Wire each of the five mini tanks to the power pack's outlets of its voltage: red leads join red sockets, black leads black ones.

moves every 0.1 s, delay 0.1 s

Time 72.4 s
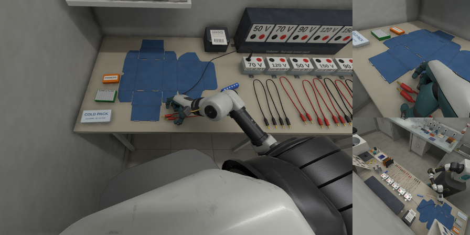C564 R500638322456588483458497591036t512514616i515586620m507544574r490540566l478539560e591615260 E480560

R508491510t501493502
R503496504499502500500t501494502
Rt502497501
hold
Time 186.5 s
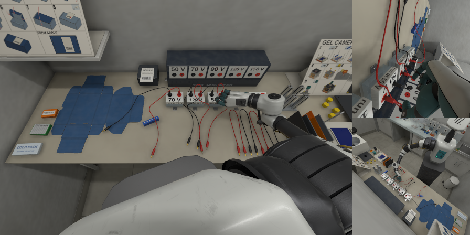C561 R561651365474553581405502468037t514511616i515584618m507543574r490540566l479539560e608596264 E480560

R500510438454487492500i500502501
R509515438451495489500t501499500
R516516440451501487500
R522517444452507484500
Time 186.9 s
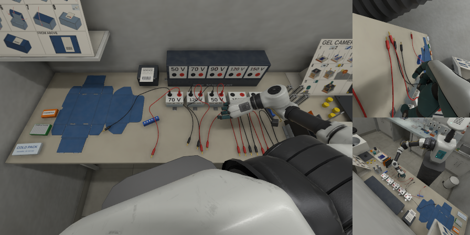C561 R563658337475593527410488459043t514507618i515586619m507543574r490540566l479539560e614583270 E480560

R526516448454511482500t501500500
R527517453457515480500
R526518459460517480500
R521520469467519485500
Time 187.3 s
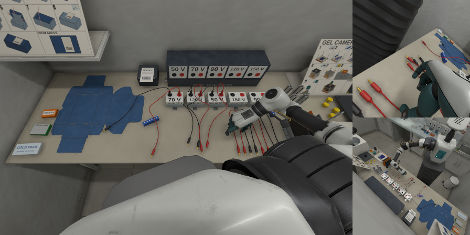C561 R574665317498597475402493481042t515507618i515586619m507543574r490540566l479539560e612588270 E480560

R514520478474518490500
R507513488485512494500
R502505495
R500499499499501499500
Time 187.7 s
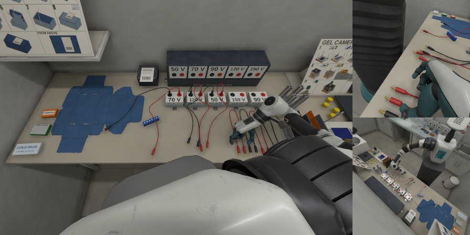C561 R578670311500588453400500499042t515507618i515586619m507543574r490540566l479539560e608594269 E480560

R499499500
hold
R495500497501500503500
R487503490501500509500
R482507485500501511500
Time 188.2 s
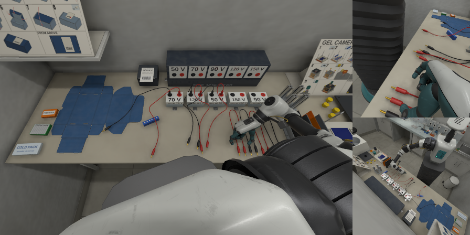C561 R578670310500588453400499499042t515507618i515586619m507543574r490540566l479539560e608595268 E480560

R483511486500501510500
R488511491500500506500
R493510496
R494506499
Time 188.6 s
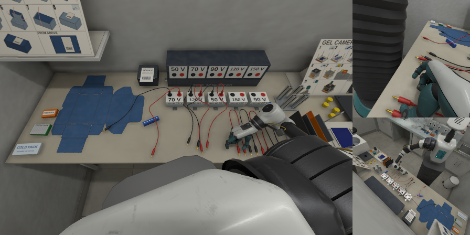C561 R572674306488588453401487500042t515507618i515586619m507543574r490540566l479539560e606599265 E480560

R492502501
R485500501
R478499502
R473499503t499500500
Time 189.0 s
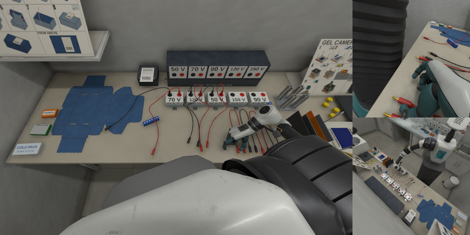C561 R568676306488588453401486499043t516507618i515586619m507543574r490540566l479539560e603603264 E480560

R472499504t498500500
R474499504
R479499504t498501500
R492495502
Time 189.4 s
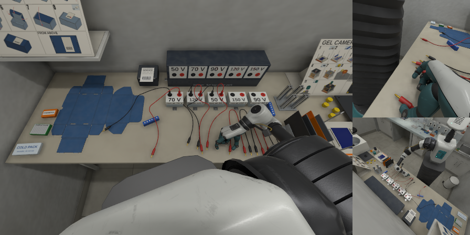C561 R558676307488588453401486499043t516507618i515586619m507543574r490540566l479539560e600607265 E480560

R510488500
R531485498500500499500
R547490495500500496500t501500500
R549500495500501492500
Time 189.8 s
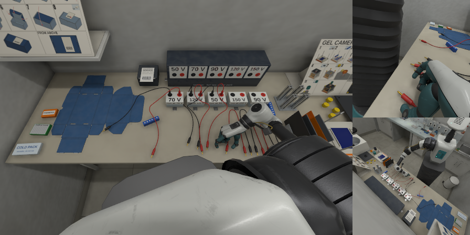C561 R562673307489588453401487499042t514508618i515586619m507543574r490540566l479539560e603603265 E480560

R539509496500500489500
R524513498500500490500
R509511499
R499507500500500497500
